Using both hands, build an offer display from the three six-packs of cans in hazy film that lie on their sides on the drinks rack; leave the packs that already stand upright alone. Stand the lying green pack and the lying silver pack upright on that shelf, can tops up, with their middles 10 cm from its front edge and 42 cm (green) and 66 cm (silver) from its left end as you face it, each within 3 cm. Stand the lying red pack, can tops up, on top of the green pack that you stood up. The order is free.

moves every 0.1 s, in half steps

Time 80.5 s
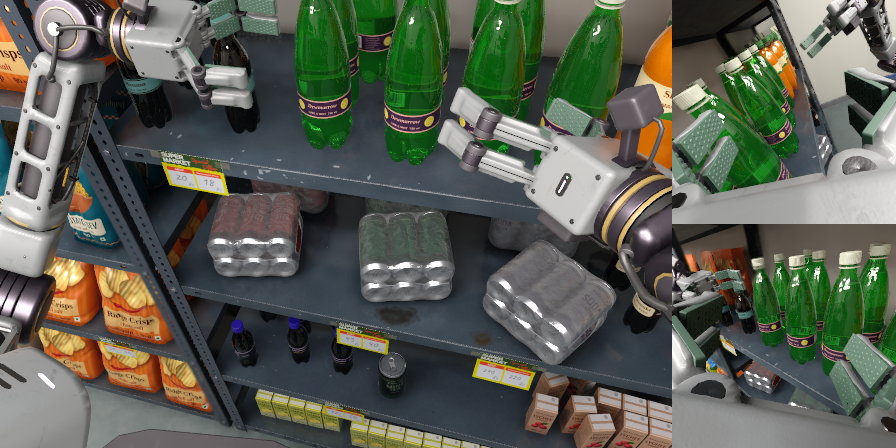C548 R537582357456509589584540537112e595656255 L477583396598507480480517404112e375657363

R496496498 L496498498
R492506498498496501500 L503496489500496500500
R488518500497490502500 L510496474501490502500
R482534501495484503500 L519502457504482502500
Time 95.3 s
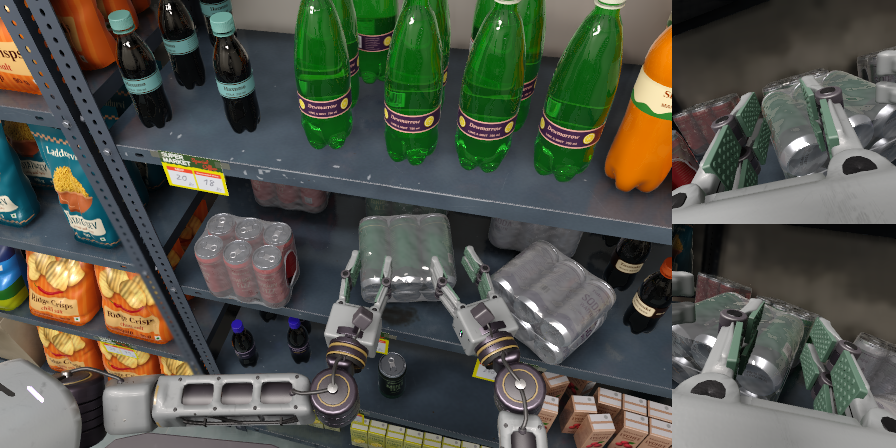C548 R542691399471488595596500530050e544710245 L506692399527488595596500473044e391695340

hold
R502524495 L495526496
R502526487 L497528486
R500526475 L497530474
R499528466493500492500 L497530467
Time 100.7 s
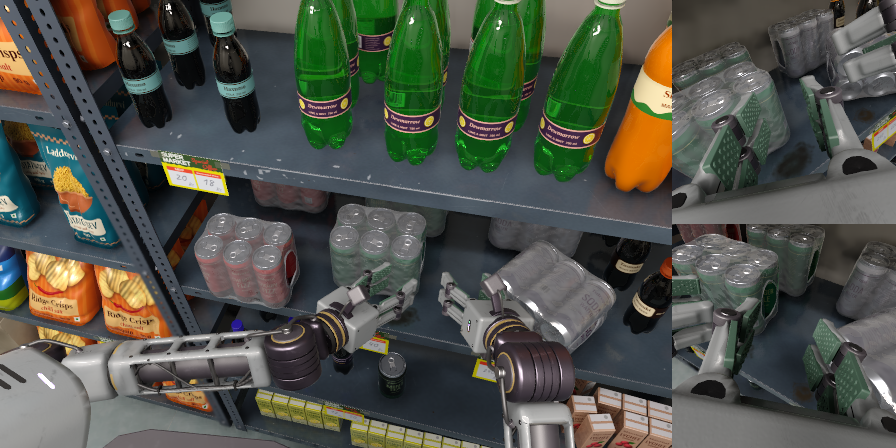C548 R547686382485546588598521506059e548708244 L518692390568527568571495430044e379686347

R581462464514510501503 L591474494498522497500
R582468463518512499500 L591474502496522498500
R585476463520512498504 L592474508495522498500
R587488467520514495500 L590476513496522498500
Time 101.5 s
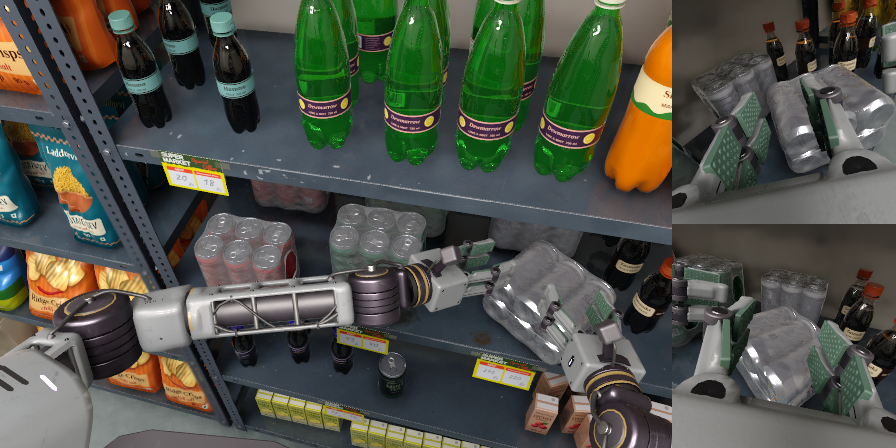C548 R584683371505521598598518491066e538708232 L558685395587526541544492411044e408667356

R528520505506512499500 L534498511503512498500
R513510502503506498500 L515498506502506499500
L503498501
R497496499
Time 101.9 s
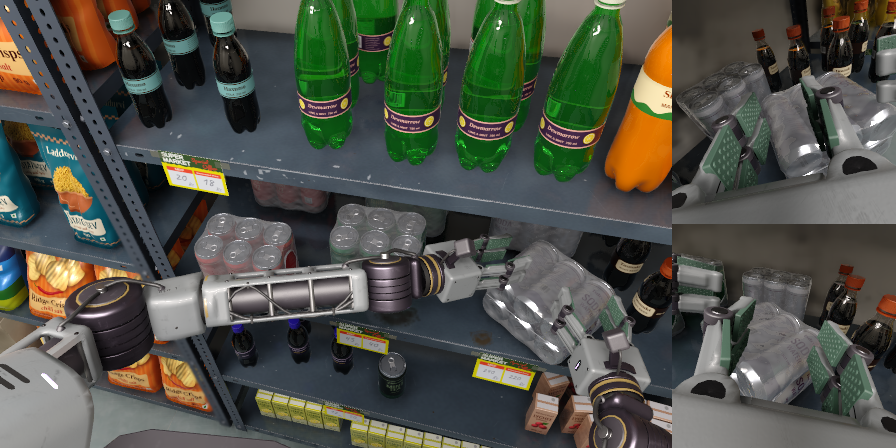C548 R589686372511518598597518486066e535709232 L563685397590525537539493408044e413663356

hold
R497496499
hold
R500500500 L497500499
R501506502 L501506502
R502512503 L504512502
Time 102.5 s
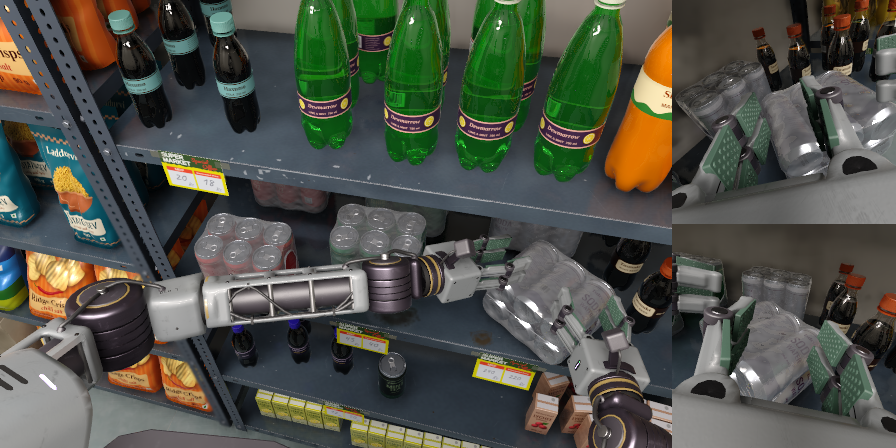C548 R589687372511518598597518486066e535709233 L563686397590525537539493408044e413663356

R505514504 L504514502
R505522502 L500524504
R503534498 L498542505
R498532492 L491540500
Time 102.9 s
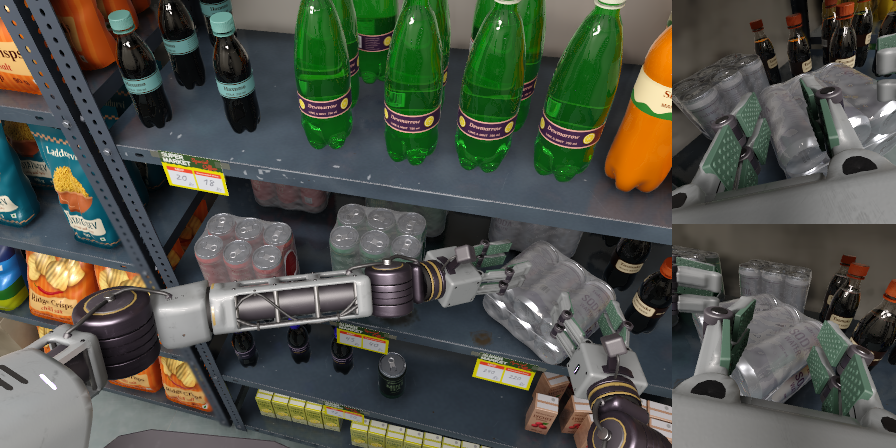C548 R590692373511517598597518486066e535709233 L564691398590524536539493408044e415666354

R486522487 L482530492
R476516482496500500500 L474524483
R467510475 L466518476
R471510477 L468518477e471510505
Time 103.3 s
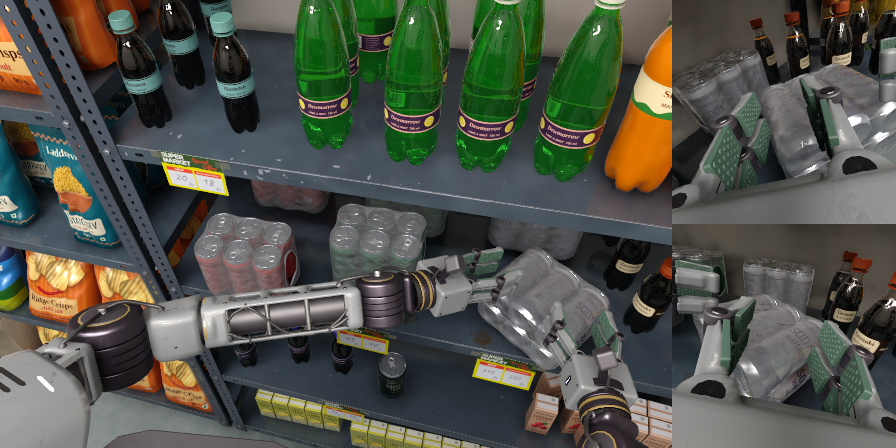C548 R586694369511516598597519486066e530709229 L560693395590522537539492408044e410672353

R484508488 Le488502502
hold
hold
hold
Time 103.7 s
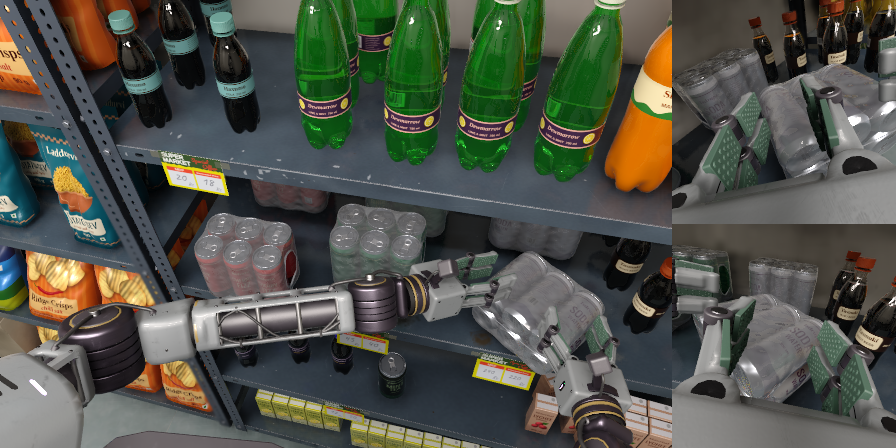C548 R584694368511517598597519486066e529708227 L558693394590523536539492408044e408673353

R499510503496496498500 L496518500501496506500
R499510507496490498500 L492516498501492506500
R502510512496484498500 L486514496501484506500
R505512520496480498500 L482514496501478506500
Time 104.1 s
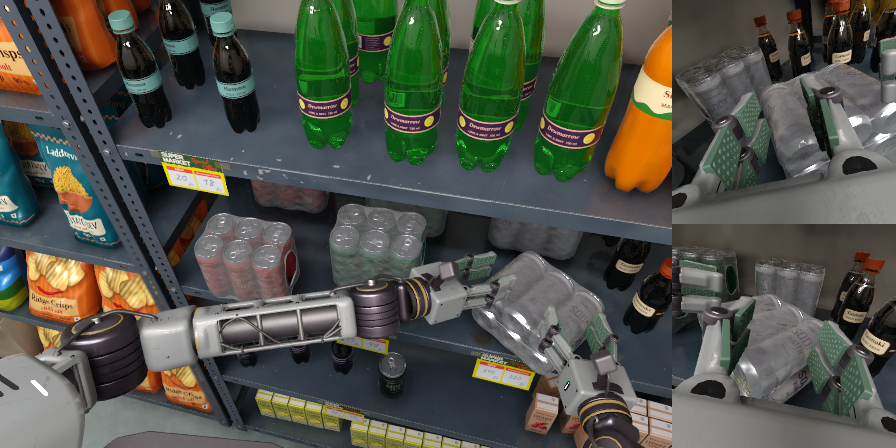C548 R585694369504517599598520493066e534707227 L557693393588523542545492411044e408677351

R505512525496478498500 L481516495500474504500
R504512528496476498500 L481514495498474505500
R504512528497474495500 L481514495499474507500e514534467
R502512529497476495500 L483514494499474507500
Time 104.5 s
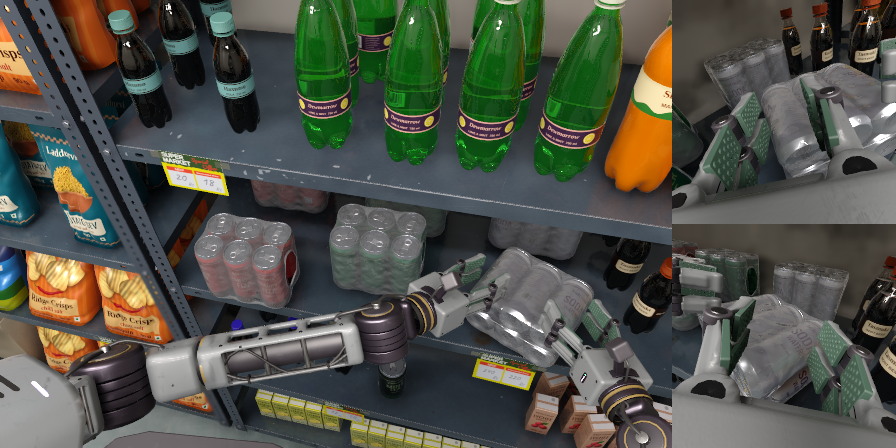C548 R586694374484517597597520512066e546705233 L554693393578523558561492421044e410686343

R501512530497476495500 L483514494498474505500
R500510532497476495500 L484514493498474505500
R500510532498476497500 L484512493498474505500
R498506529500478496500 L486508492498476505500
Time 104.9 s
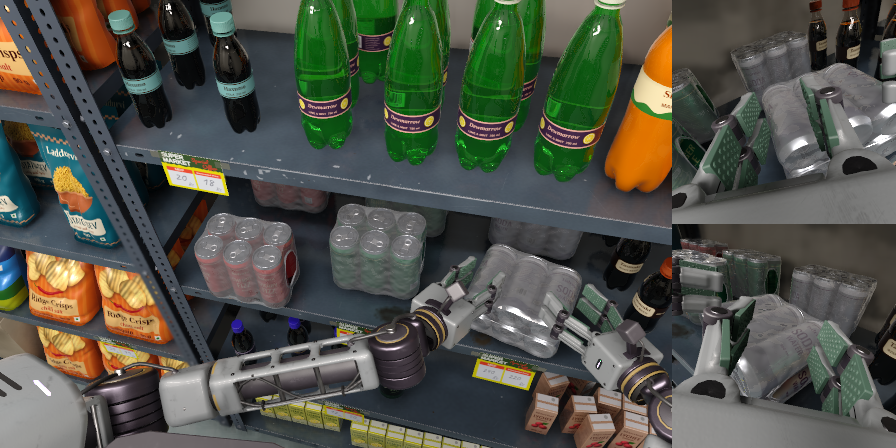C548 R586694380465517592593520532066e555704242 L552693392565523573576492435044e415690336

R497490523500482496500 L485492490498480505500
R495474512498486497500 L487476489498486505500
R495460503500494496500 L491462489499492503500
R495458496 L492458491
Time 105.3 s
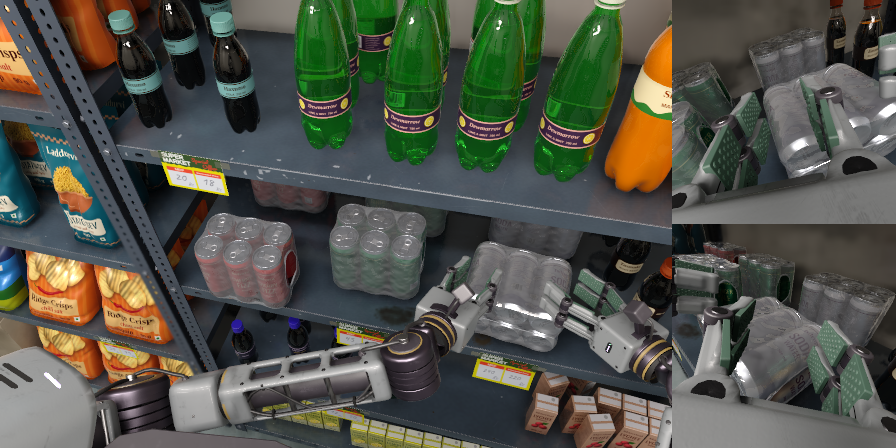C548 R586690383455518588589519541066e562701247 L550689390555525579583493444044e419690334

R494472494 L494472494
hold
hold
R500498500500498500500
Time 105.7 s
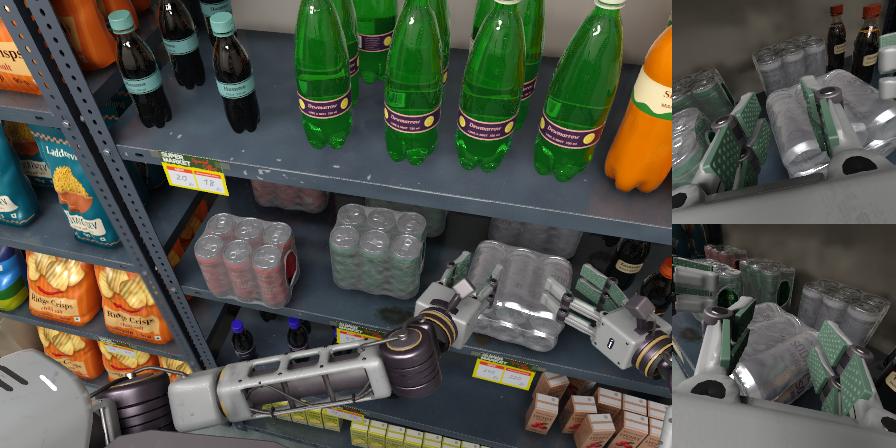C548 R586687383456518588589518541066e562700247 L549686390555525580583493445044e419690335

hold
hold
hold
hold
R494498490495504498500 L490496490496504500500
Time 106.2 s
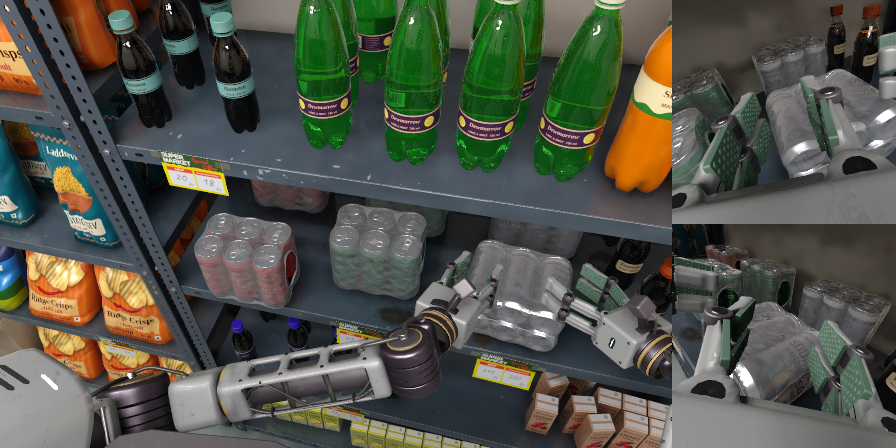C548 R586687383455518587589518542066e563700247 L549686390555525580583493445044e419690335

R490498478487508498500 L480496481491510500500
R488502470479512500500 L466502476482512501500
R487512466475514500496e506480458 L454512475476510502497
R487526464470516501500e506478458 L449530478472506507500
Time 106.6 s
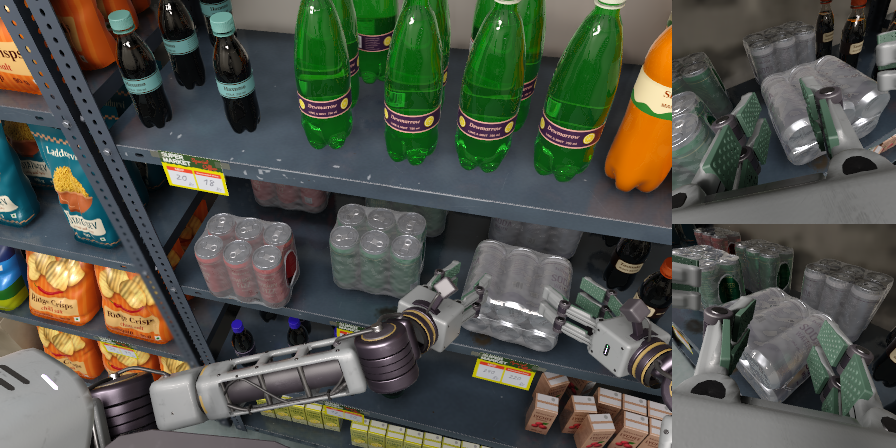C548 R584689377463531587592523531066e564696238 L543688385561535571579487440040e410692336

R486536460467516503475 L451544482468502509487
R486542455467516503500 L461552483467504512500
R487546452466514501465 L472554486468506516480e491506496
R493542451464514502500 L485548490468506516500
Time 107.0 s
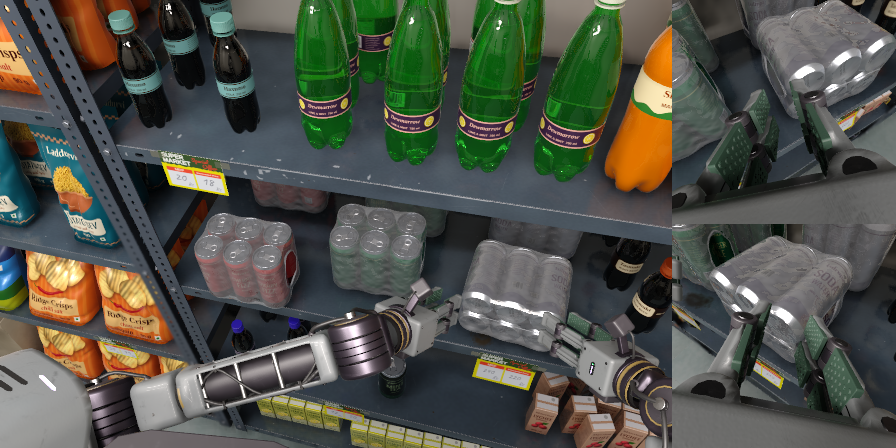C548 R581699367473553581594530512031e565690228 L534699382559556558578479441018e405695335

R504536454467514503468 L495540496469504515482
R515530469470514503500 L501528502472502516500
R523522484472512504500 L506518506474500515500
R524514498478510506500 L507508508481498511500
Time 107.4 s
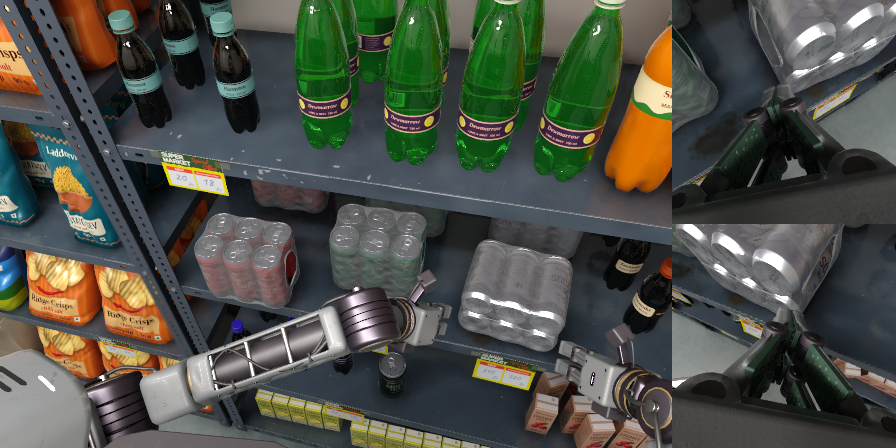C548 R585706361479570569594534494000e569685226 L535707382552574543580475445000e410692337

R521508504485508506500 L503504505488498507500
R511502503 L500500500493498504500
L497496499
hold
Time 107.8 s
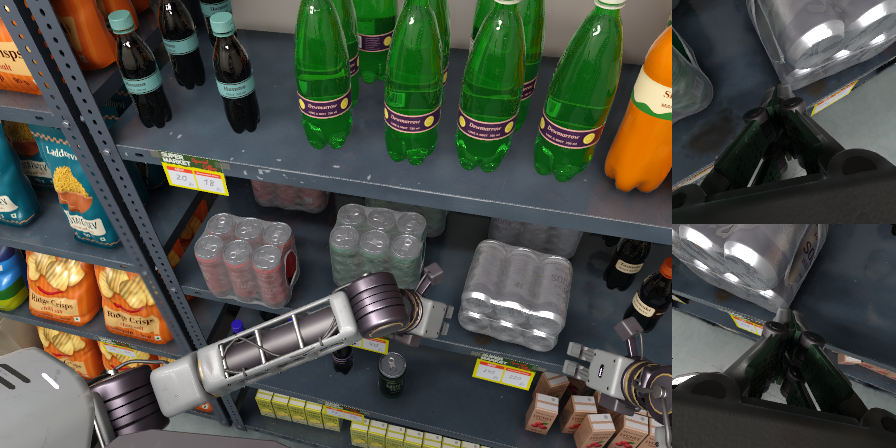C548 R588708361479574565593536489000e573683229 L536708383549578538581475447000e413690337

hold
hold
R499498498 Le496488514
Le491476528
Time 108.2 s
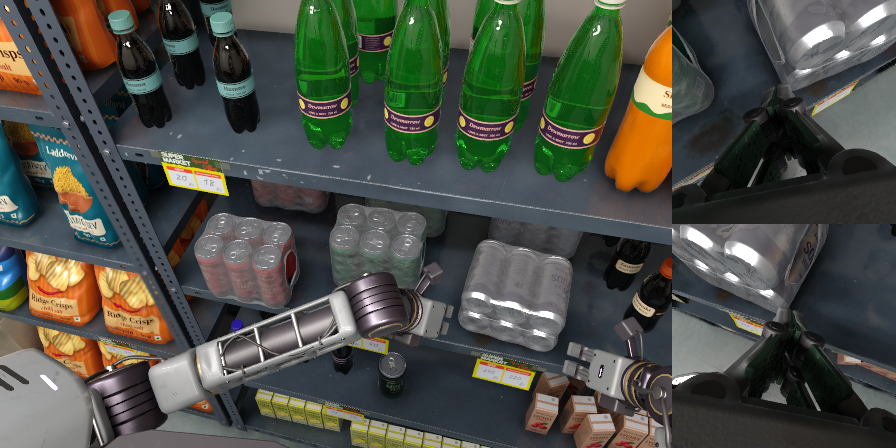C548 R588708361479573565593536489000e572683229 L535707383549578539581475447000e413689338

Le489470534
Le489468534
Le490466531
Le492466530
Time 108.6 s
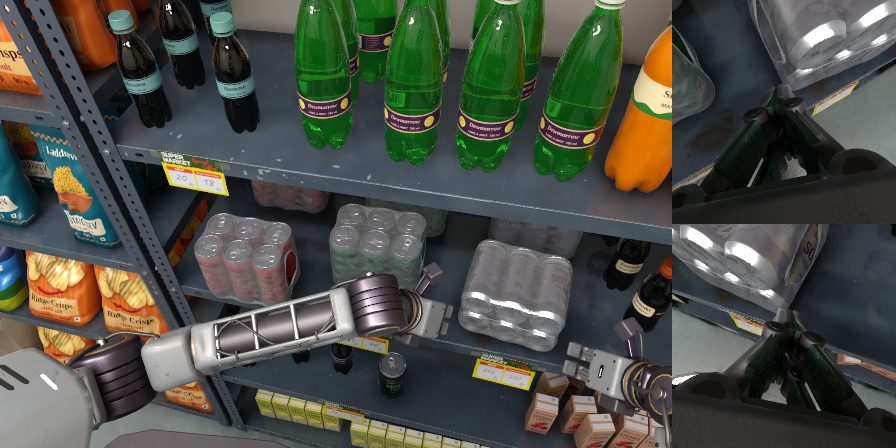C548 R588708361479573565593536489000e572683228 L535707383549578539581475447000e409683346

Le493464529
Le492464527
Le494460526
Le496460525
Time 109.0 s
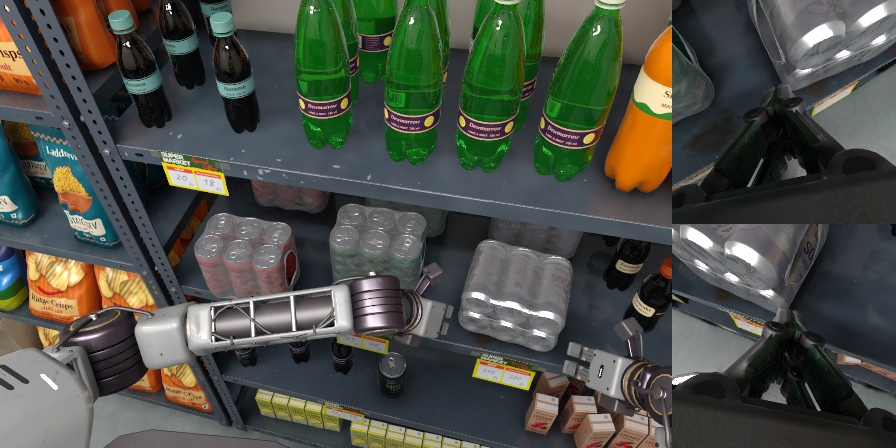C548 R588708361479573565593536489000e572683228 L535707383549578539581475447000e407675352

Le498458524
R498496501 L498498501e500462521
R504496511 L504498511e506474510
R509496525 L509498525
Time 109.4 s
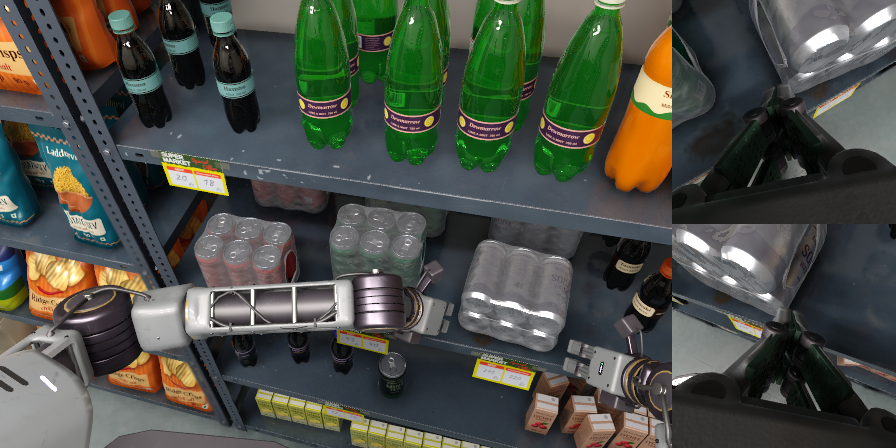C548 R589708363479573565593536489000e573683230 L536708385549578539581475447000e407667356

R517496546 L518496545
R522496563 L526496561
R524496571 L529496568
R523496570 L530496566
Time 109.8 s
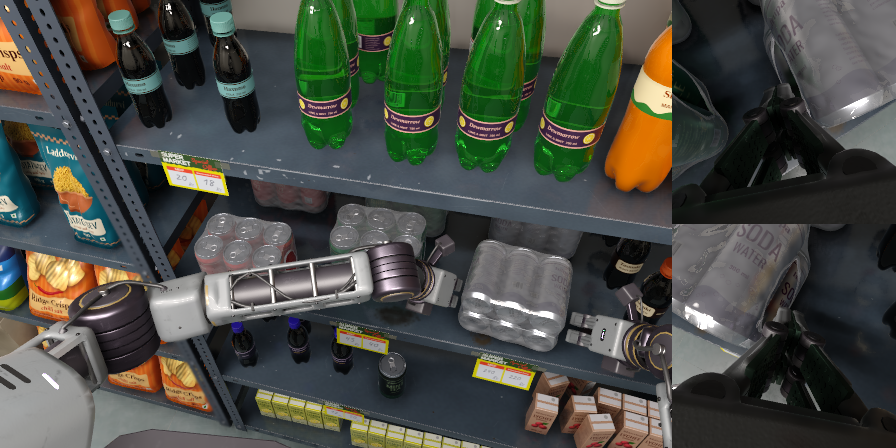C548 R594708378479574564593536489000e581679242 L543708399549578538581475447000e414664355

R514494554 L529494550
R503494537 L524494530
R493494520 L516494512
R487494510 L511494499
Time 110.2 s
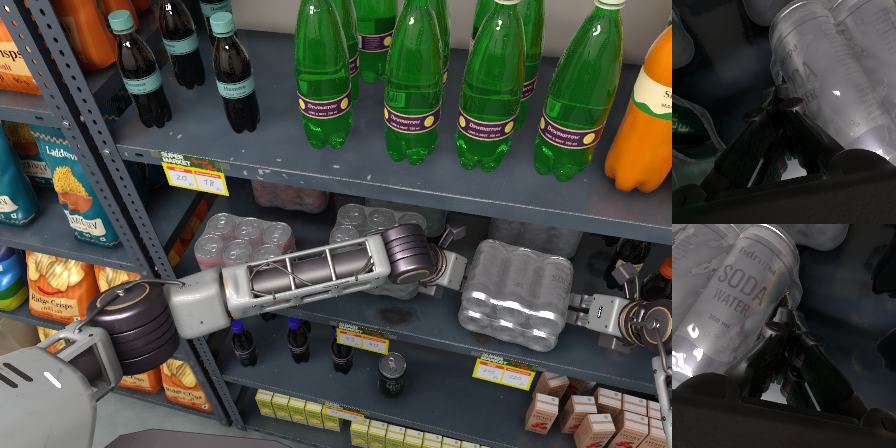C548 R594708386479574564593536489000e585676250 L547708405549578538581475448000e422660353

R474496510 L520494482
R463496516500500500500 L527494471
R462498514 L528494468
R466498510 L527496471
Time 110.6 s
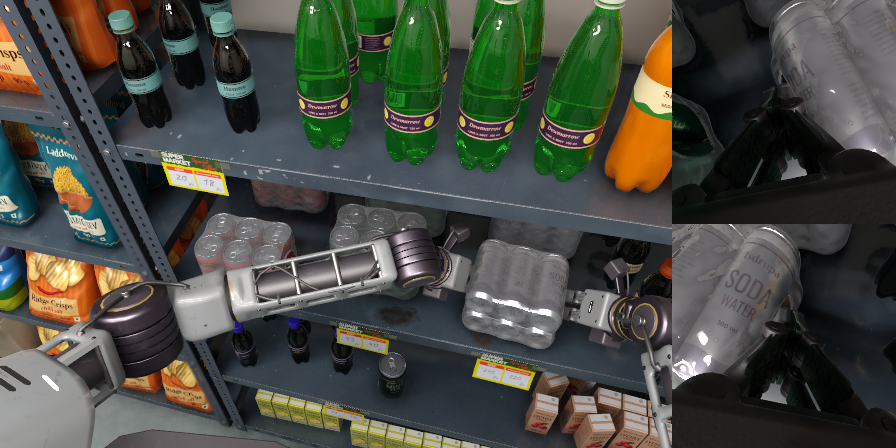C548 R592708387481574565592536486000e586676251 L549707404547578541583476450000e424660352

hold
L524498477499510498500
L522498478
hold
R475500505
L522496478
R472496507508492498500 L522494478505510497500
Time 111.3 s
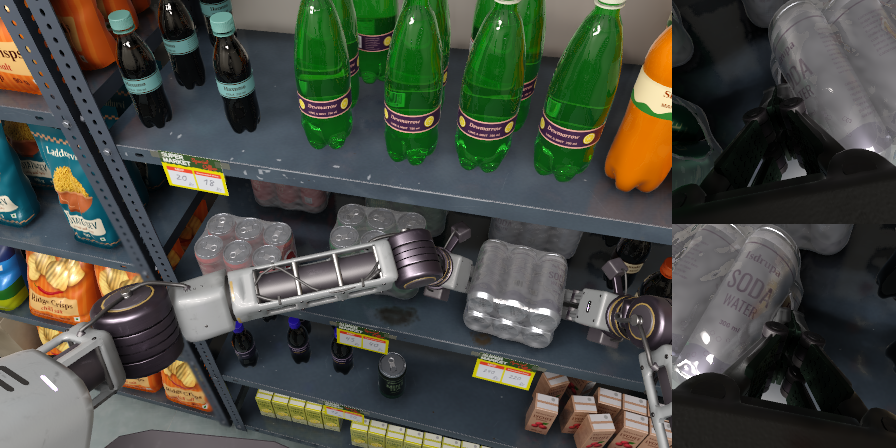C548 R592707388482574565592536485000e586676251 L549707404547578541583475450000e425660352

R470492508513492495500 L522490478512510493500
R468484509523490492500 L522482478519508489500
R468476509530490488500 L519474478527508487500
R467470507533490486500 L519468473532510484500
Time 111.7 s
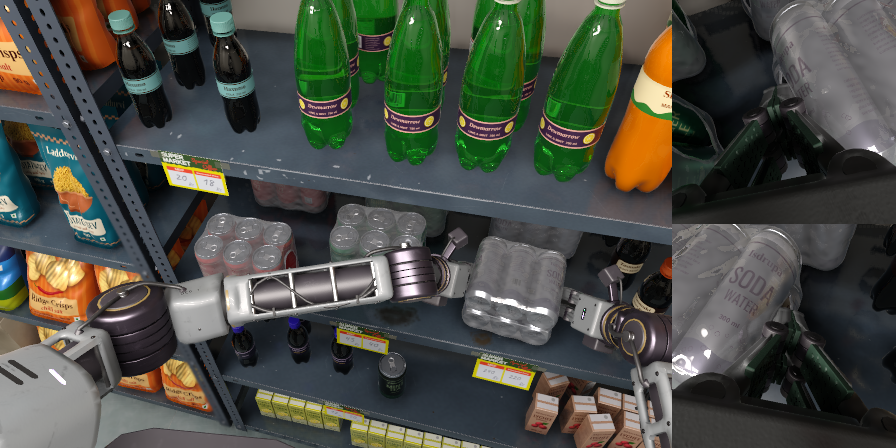C548 R591707389486565575595531490000e582681246 L548707405550569552583479448000e420662353

R468470509534488488500 L519468473532512484500
R468474509534488488500 L519470473533512486500
R469478511534490488500 L520472475533512486500
R469480511533490486500 L522474474532512484500
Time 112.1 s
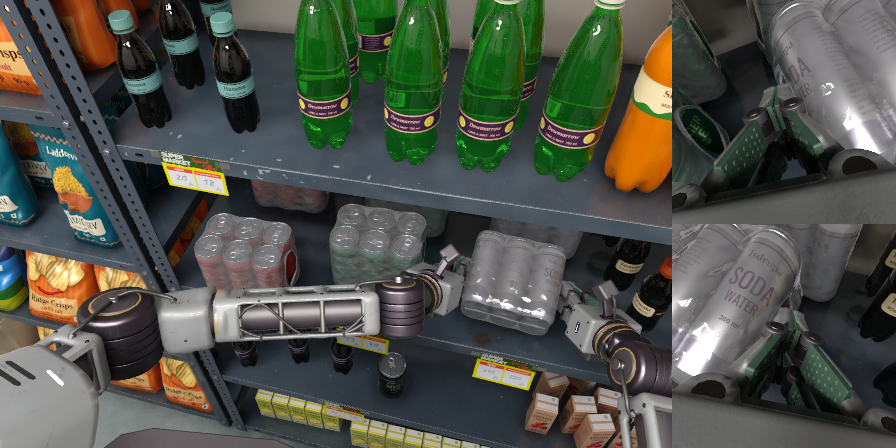C548 R590704389491547588597523498000e573688240 L547704405555549567582485444000e415666354

R469480511533490486500 L522478474532510487500
R469480511533490486500 L522480474532510487500
R469482511533490486500 L522480474533512486500
R469486511532492487500 L523480476533512488500
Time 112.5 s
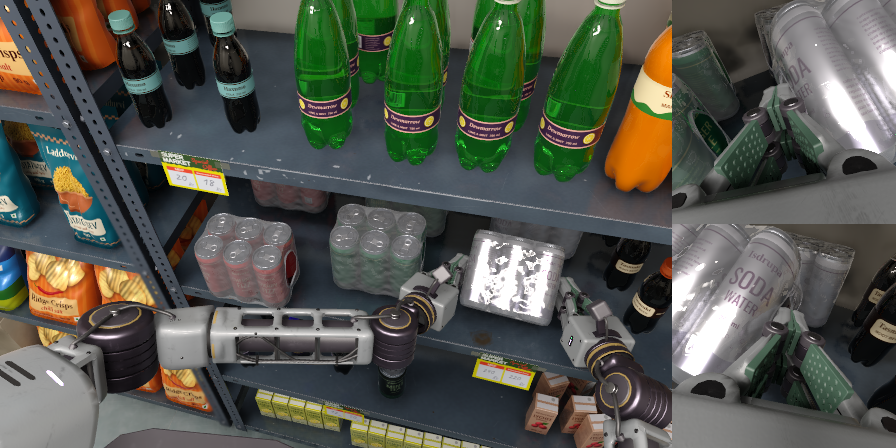C548 R589702390493525597599513504000e565695237 L546703406558527577581491442000e413672352

R472486511529492486500e444550523 L523480476531510489500
R472486511528492484500e430560535 L521482477531510489500
R470488512529492486500 L521484477530510492500
R469490511527492487500 L519486478528510493500
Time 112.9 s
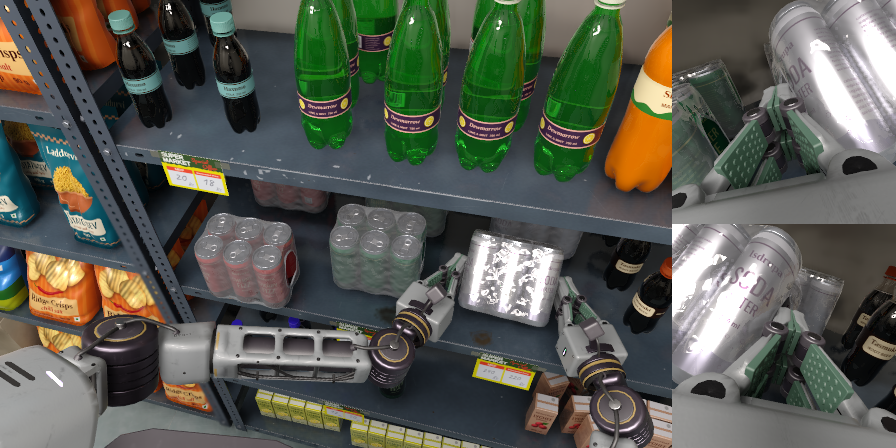C548 R589703391494505600600504506000e550706241 L545703406559505581581498441000e413676349

R472490507524492486500 L518486476526510492500
R475492500518492487500 L515490473520508495500
R479492491 L511490471
R481494483504494495500 L506490469
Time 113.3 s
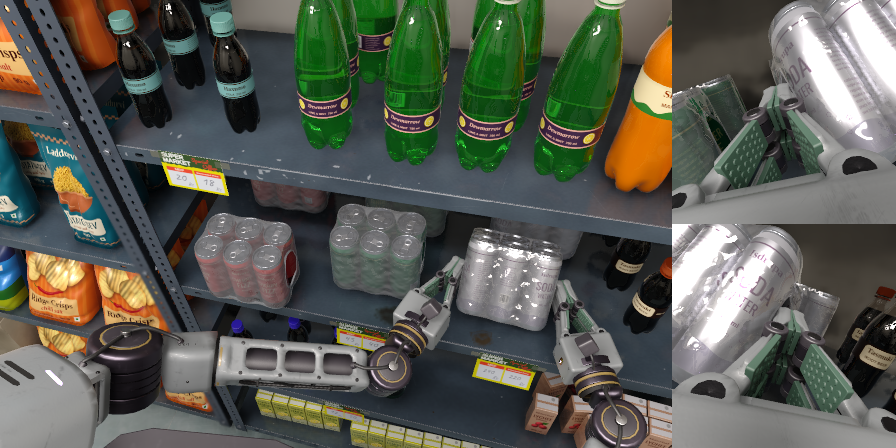C548 R588703390492493599600498508000e539712246 L544704405559492580580502440000e414678347

R480496477 L502492467
R482498476 L499494466
R484498477 L498496469
R487498482 L499496473503504501500
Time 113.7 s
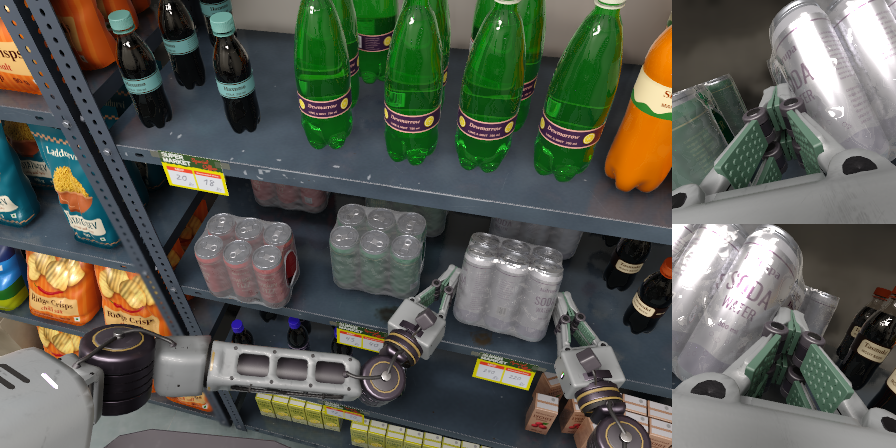C548 R587704384491492599600497509000e536712243 L542705400561492579580502439000e411680348

R489498485 L500496479
R491500489 L501498486
R493500492 L502498487
R495500496 L502498492
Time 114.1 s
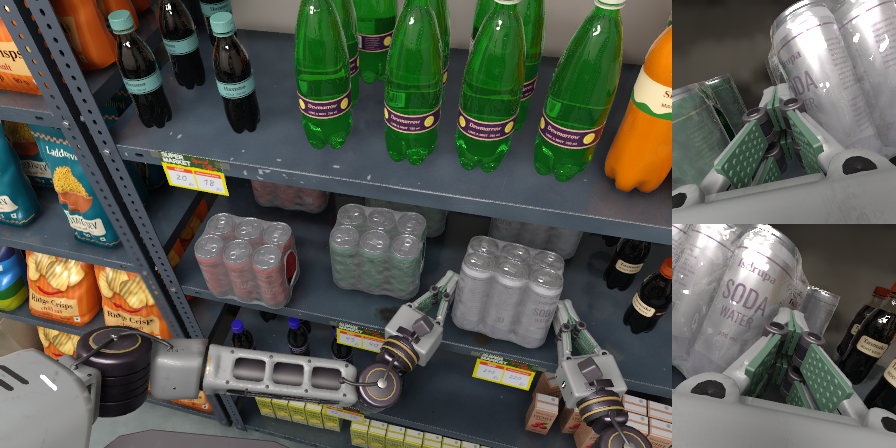C548 R587705381490492599599497510000e535712241 L541705398561492579579503439000e409681348

R499500498 L501500497
R497500499
R501502497 L499500498
R499500498 L498500497
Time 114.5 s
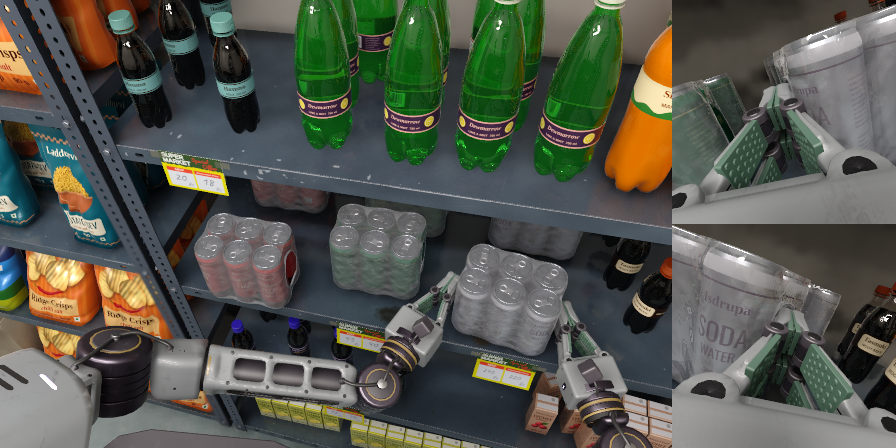C548 R587706381490492599599496510000e534712241 L541706398562492578579503438000e410681347

R490498503 L503500494
R484498512 L511498491
R480498521 L518498492
R478498531 L524496498
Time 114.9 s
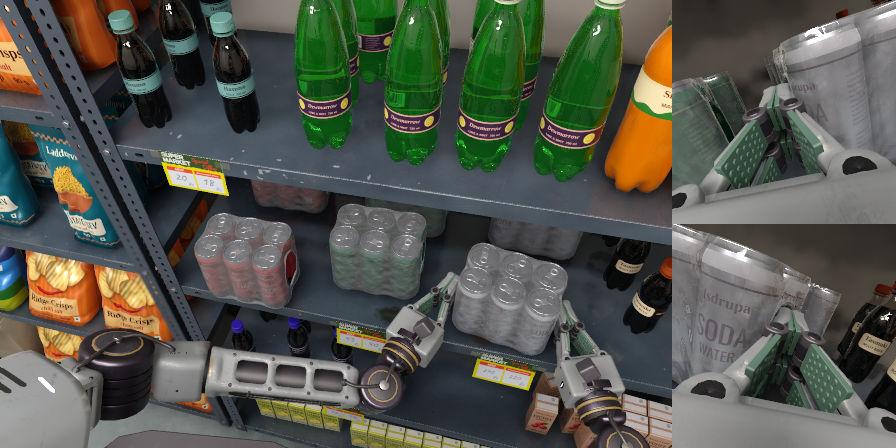C548 R587706382491492599600497509000e534713242 L542707399561491579579503439000e411681347

R483496539 L529494507e532486496
R487496542 L531494515
R490494543 L530492517
R488494536 L527490512
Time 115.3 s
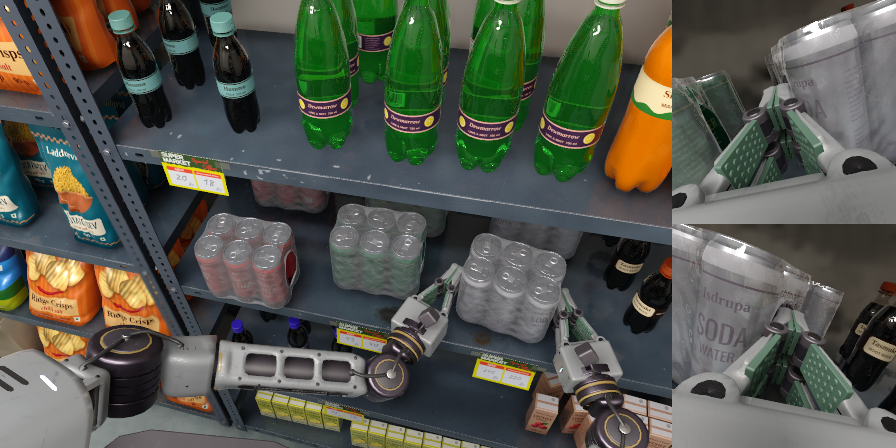C548 R588707389490493599600497509000e538713248 L544707405561492579579503439000e415679347

R487494530 L525490507
R484494521 L521490500
L517490493
hold
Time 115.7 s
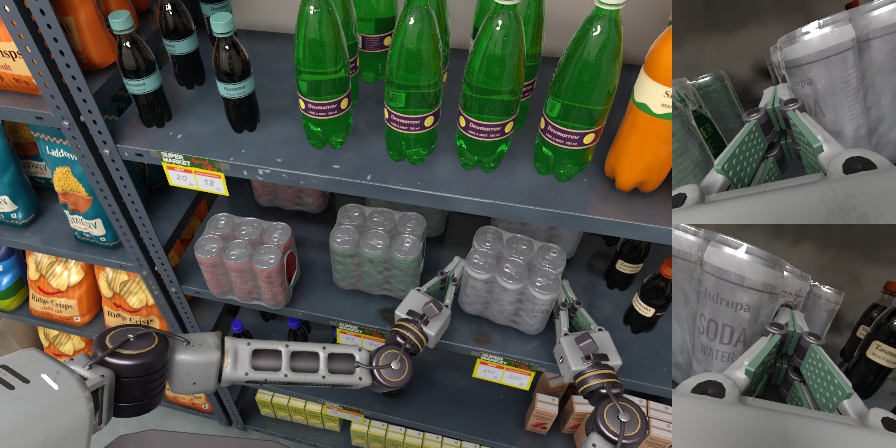C548 R589707393490492599599497510000e539713251 L546707408561492579579503439000e417678346

hold
hold
R490494503 L507490489
R497494499 L502490492
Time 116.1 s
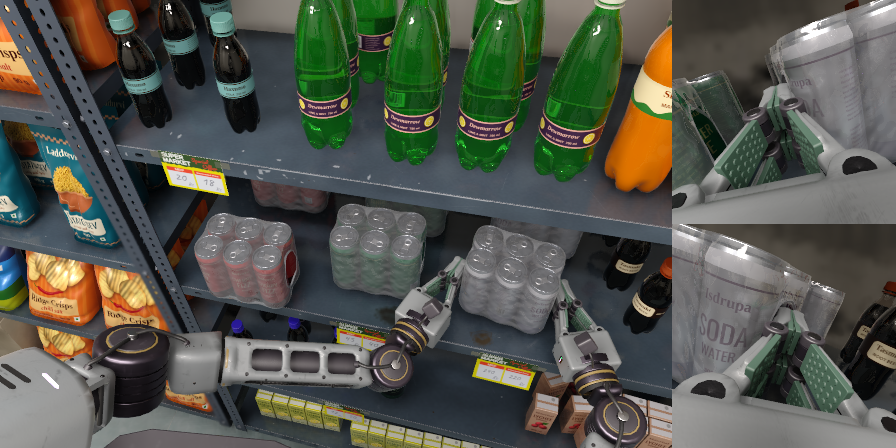C548 R589707393490492599599497510000e539713251 L546707408561492579579503439000e417678346

R507494489 L488490495
R514494476 L475490493
R509496456 L466494476
R495496438 L462496453
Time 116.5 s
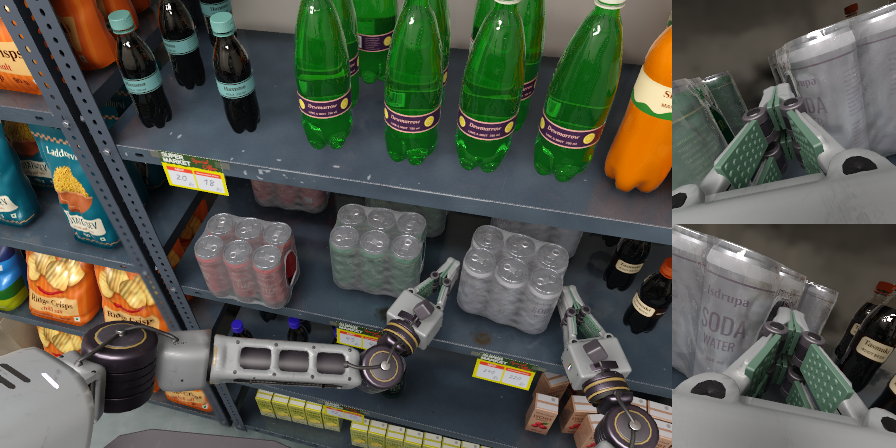C548 R591707388490492599599496510000e539713248 L542707405562492578578503438000e411679348

R477494428 L457496437
R461496430500498500500 L452498435e453512506
R439498454497494502500 L436498451
R422498480495490503500 L417498476500498500500
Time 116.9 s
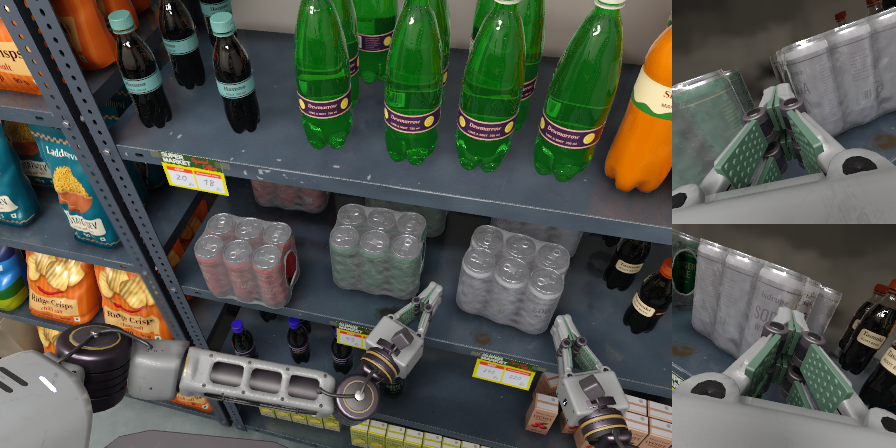C548 R583707374488494599599497512000e532711234 L531706393562492578579503438000e399681350

R405498503494488501500 L401500496498498501500
R396498515492486502500 L392500504
R394498516490484503500e508490486 L387498504501500502500e399482509
R395498513490484503500 L388498501499498503500e401476503
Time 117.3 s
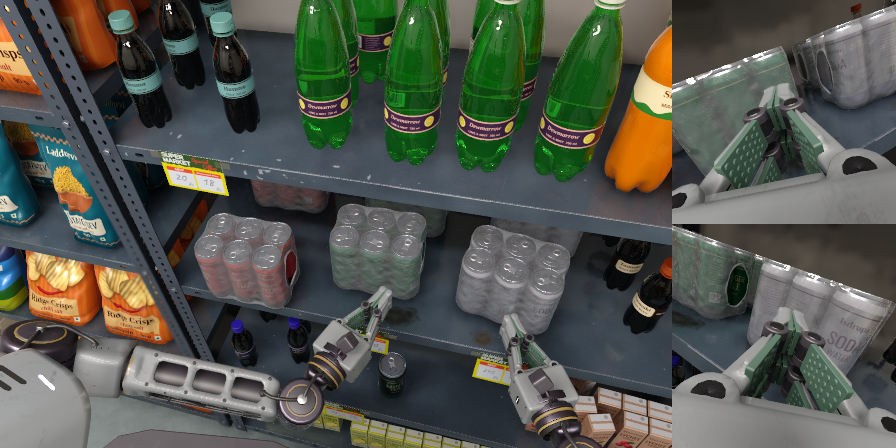C548 R561707376478500598598500522000e531709228 L508707392562494579579504439000e377680352

R396496515492484502500 L389498499e401478496
R396498515492484502500 L387498500500498500500e399478488
R396498515490484503500 L387498500500498500500e400476481
R396496515490484503500 L387498500500498500500e401470476
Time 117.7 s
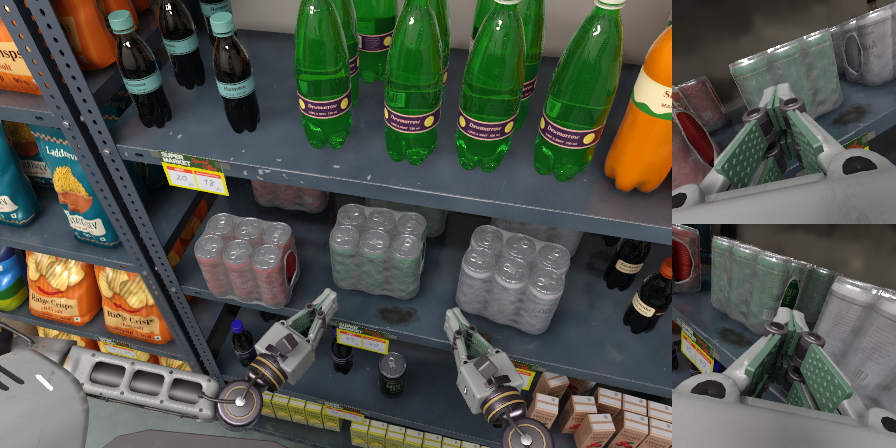C548 R538707380467506594594504533000e535707227 L483707392561495579580504439000e354674350

R396498515490486503500 L387498500498498501500e405466471
R396498515490486503500 L387498500e406464464
R396498515492484502500 L386498502501498502500e410462459
R396498515492484502500 L387500504e413460452
